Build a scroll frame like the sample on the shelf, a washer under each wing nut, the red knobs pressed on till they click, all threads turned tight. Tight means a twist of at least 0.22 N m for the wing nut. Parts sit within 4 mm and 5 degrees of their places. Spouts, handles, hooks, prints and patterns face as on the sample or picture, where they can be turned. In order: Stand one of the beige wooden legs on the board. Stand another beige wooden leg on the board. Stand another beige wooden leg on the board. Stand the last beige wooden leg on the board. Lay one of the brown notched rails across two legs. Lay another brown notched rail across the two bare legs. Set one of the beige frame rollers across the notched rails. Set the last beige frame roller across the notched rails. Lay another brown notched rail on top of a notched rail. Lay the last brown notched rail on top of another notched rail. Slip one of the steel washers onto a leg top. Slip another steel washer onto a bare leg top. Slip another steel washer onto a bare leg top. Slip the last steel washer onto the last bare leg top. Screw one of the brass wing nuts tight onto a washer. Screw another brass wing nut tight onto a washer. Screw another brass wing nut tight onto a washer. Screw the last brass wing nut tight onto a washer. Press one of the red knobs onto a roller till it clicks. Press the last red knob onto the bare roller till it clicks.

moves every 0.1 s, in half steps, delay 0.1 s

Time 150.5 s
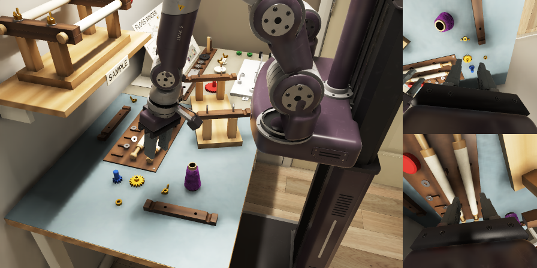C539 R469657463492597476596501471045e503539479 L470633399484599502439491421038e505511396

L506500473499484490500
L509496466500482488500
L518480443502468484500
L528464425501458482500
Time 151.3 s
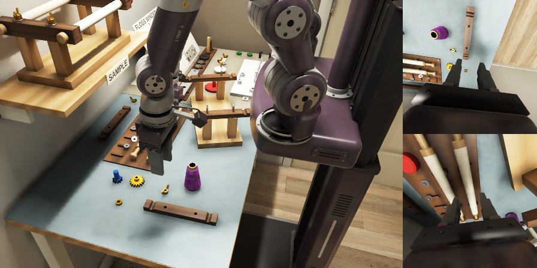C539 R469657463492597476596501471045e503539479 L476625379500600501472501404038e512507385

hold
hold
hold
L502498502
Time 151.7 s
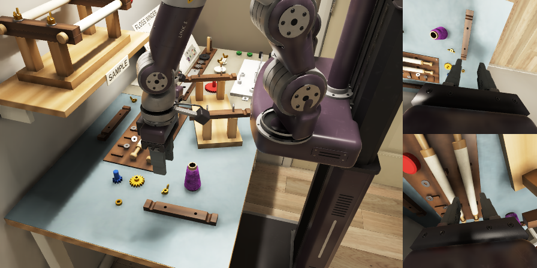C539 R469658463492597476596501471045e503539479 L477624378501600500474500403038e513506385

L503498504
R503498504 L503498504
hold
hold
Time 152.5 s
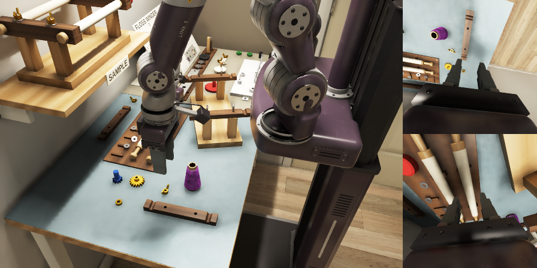C539 R469660463492597476596501471045e502540479 L477624379501600500474500403038e513506385

R501540496
R502522498
hold
hold
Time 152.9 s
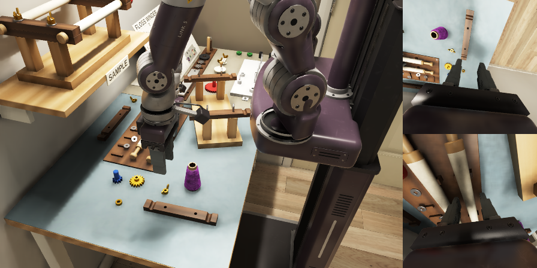C539 R469668462492597476596501471045e500548478 L477624379501600500474500403038e513506385

hold
R502498500500500500460
R502498500500500500460
R502500502500500500472
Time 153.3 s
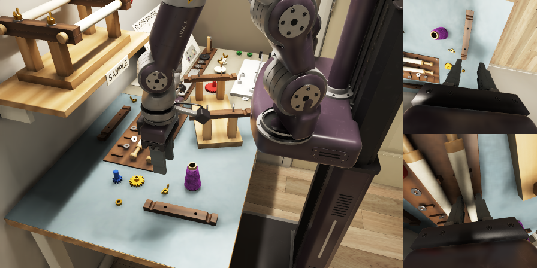C539 R469667462492597476596501471021e500547478 L477624379501600500474500403038e513506385

hold
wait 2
R504472501
R508442503500498500500
R523418509499494496500
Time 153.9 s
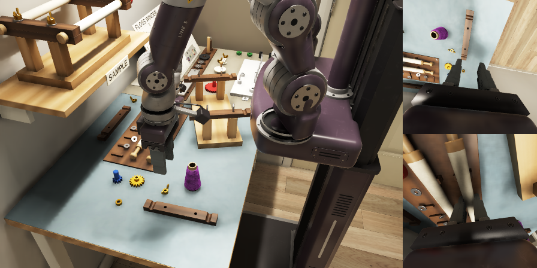C539 R469666462492597476596501471021e500546478 L477624379501600500474500403038e513506385

R543408516499492494500
R558408522499490492500
R568412527499488490500
R577420529499488490500
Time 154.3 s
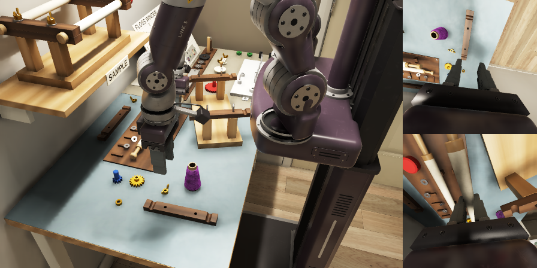C539 R476648465496597475597498475021e509530481 L477624379501600500474500403038e513506385

R585428532501486490500
R592436533501486490500
R596444537499486490500
R598454538498486488500
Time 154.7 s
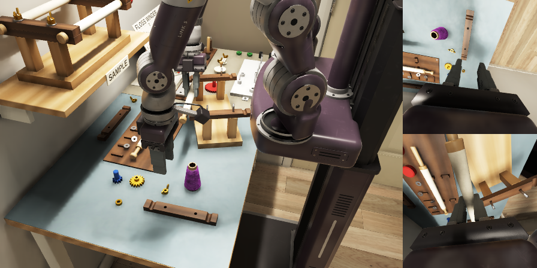C539 R496631472505597475599492486021e527513486 L477624379501600500474500403038e513506385

R601464542500484488500
R604480546500482486500
R604496548500482486500
R596520547500482486500e512508527 Le498500500
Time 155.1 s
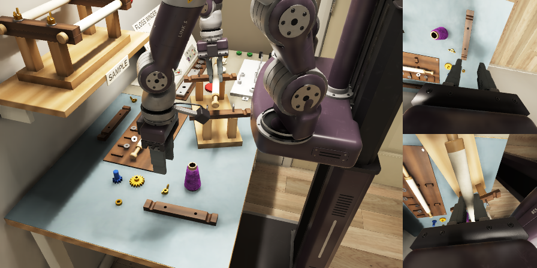C539 R513626480513596475599485496021e536508489 L477624379501600500474500403038e513506385

R581540545500480486500
R555552531501484490500
R529552516501490494500
R511532505
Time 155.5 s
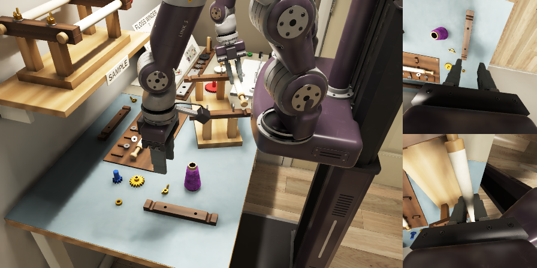C539 R530633488525594476597477508021e534512496 L477624379501600500474500403038e513506385

R504510501
hold
hold
R502500500
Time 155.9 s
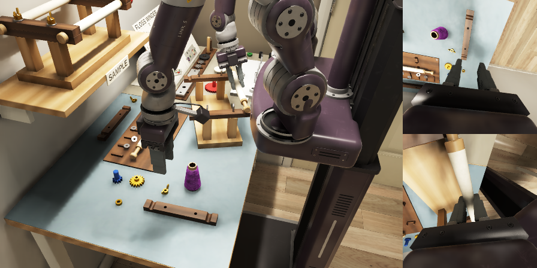C539 R531637489526594477596475509021e530515497 L477624379501600500474500403038e513506385

R500504500
R500506502
R502508502
R502510500
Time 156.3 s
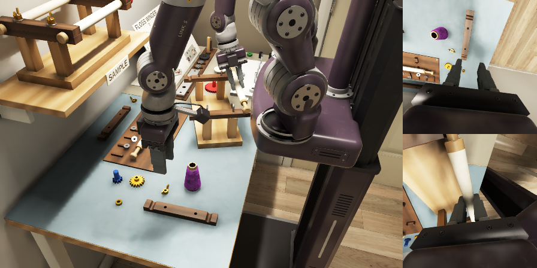C539 R531638489526594477596475510021e529516497 L477624379501600500474500403038e513506385

R502510500
R502508500
R502508500
R500510500500498500500
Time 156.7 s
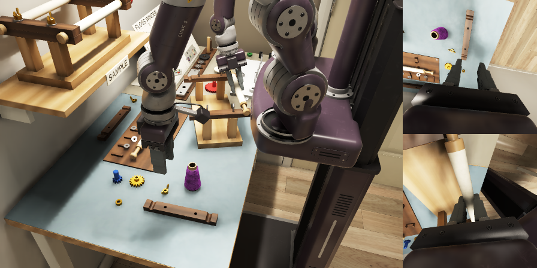C539 R531640489526594477596475509021e527518498 L477624379501600500474500403038e513506385

R500510500
R502508502
R502504502
hold
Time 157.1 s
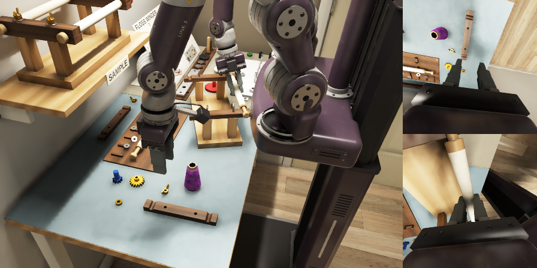C539 R530643489527594478596475510021e525520498 L477624379501600500474500403038e513506385

R502498500
hold
hold
hold
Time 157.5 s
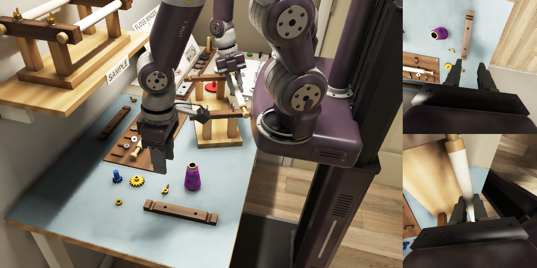C539 R530643489527594478596475510021e525520498 L477624379501600500474500403038e513506385

hold
hold
R502500500500500500511
hold
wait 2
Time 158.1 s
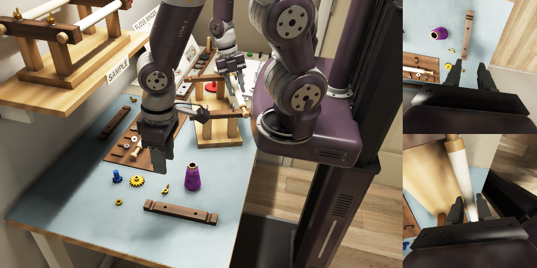C539 R530643489527594478596475510032e525520498 L477624379501600500474500403038e513506385

hold
R500486502
R499470504
R497460505
R497460505
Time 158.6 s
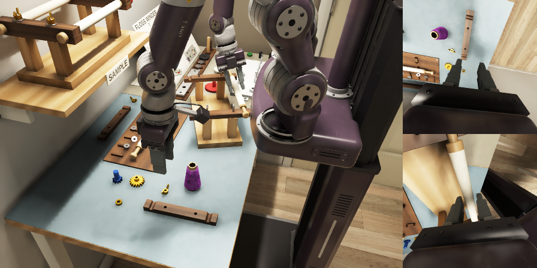C539 R530639489527594478596475510032e527518498 L477624379501600500474500403038e513506385

R499470504
hold
hold
hold
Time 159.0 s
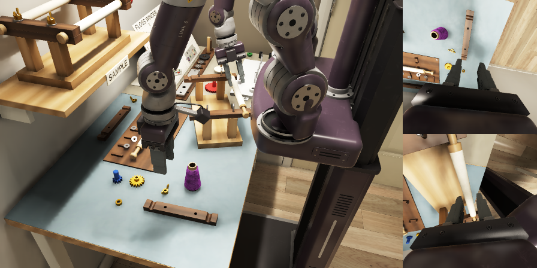C539 R529634490526594478596475510032e532513497 L477624379501600500474500403038e513506385

hold
hold
R502500498
hold
R500500500
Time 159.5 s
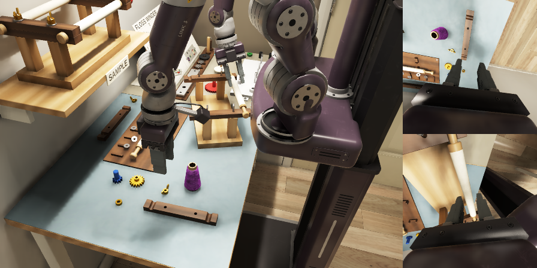C539 R529634490527594478596475510032e532514497 L477624379501600500474500403038e513506385

hold
hold
R482500503505496507500
R461500508512490512513
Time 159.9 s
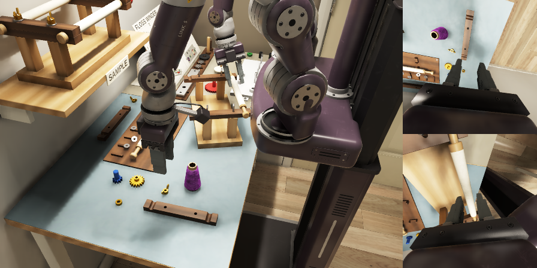C539 R529634490526594478596475510032e532514497 L477624379501600500474500403038e513506385

R447504512521488517500
R443510510523490523500
R449522507522496529500
R460536502519504532500
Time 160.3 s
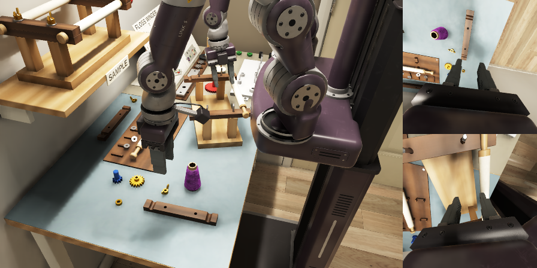C539 R517636492514599494598487515045e531513492 L477624379501600500474500403038e513506385

R469552492511510535500
R469562482505514536500
R460562473499514536500
R450558463495512535500
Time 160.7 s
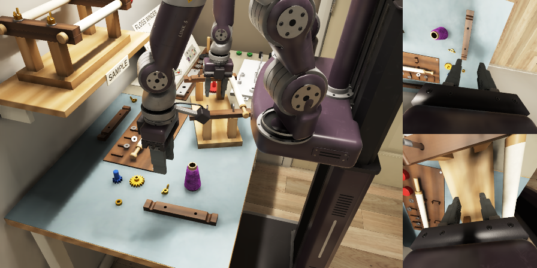C539 R510648490491600501599509507045e524520489 L477624379501600500474500403038e513506385

R447544455484514529500
R447530455473516522500
R449518457468516517500
R450512459465516513500
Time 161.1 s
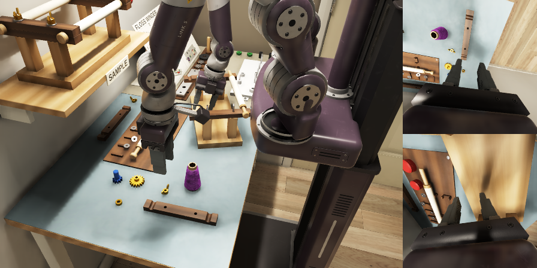C539 R498656481472596491596528494045e515531486 L477624379501600500474500403038e513506385

R452506462463516509500
R452502464462514505500
R453500466462512503500
R451498467462510501500
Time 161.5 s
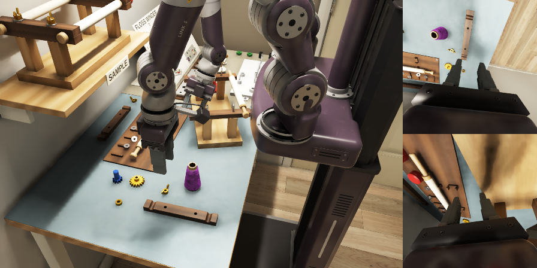C539 R487658473465589471593529477045e510537489 L477624379501600500474500403038e513506385

R447496469461508497500
R443492470461506495500
R438492475461502494500
R433490481464496491500
